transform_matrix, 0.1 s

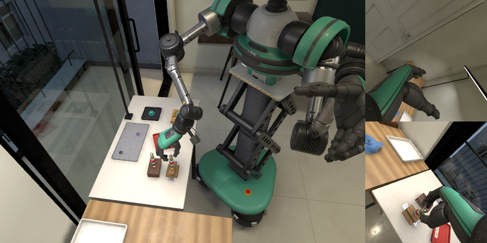R 528 5 115, -5 2 -100, 91 -40 -6, 21, tips 14 29 125, 24 65 125, 6 65 125, -10 40 66, -22 39 59. L 477 416 612, 95 -30 6, -30 -90 31, 96, tips 15 12 123, 21 -106 124, 4 -106 125, -13 -107 122, -28 -104 102. Camera 821 504 912, -41 -56 -72, -78 62 -4
right matrix: 0.402 0.914 -0.051 0.528 0.916 -0.401 0.021 0.005 -0.002 -0.055 -0.998 0.115; gripper: 0.021; thumb: 0.014 0.029 0.125; index: 0.024 0.065 0.125; middle: 0.006 0.065 0.125; ring: -0.010 0.040 0.066; little: -0.022 0.039 0.059
left matrix: 0.038 -0.302 0.953 0.477 0.313 -0.902 -0.298 0.416 0.949 0.309 0.060 0.612; gripper: 0.096; thumb: 0.015 0.012 0.123; index: 0.021 -0.106 0.124; middle: 0.004 -0.106 0.125; ring: -0.013 -0.107 0.122; little: -0.028 -0.104 0.102

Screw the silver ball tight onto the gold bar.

right matrix: 0.394 0.918 -0.052 0.527 0.919 -0.393 0.020 0.004 -0.002 -0.055 -0.998 0.114; thumb: 0.015 0.029 0.125; index: 0.023 0.065 0.125; little: -0.021 0.039 0.058
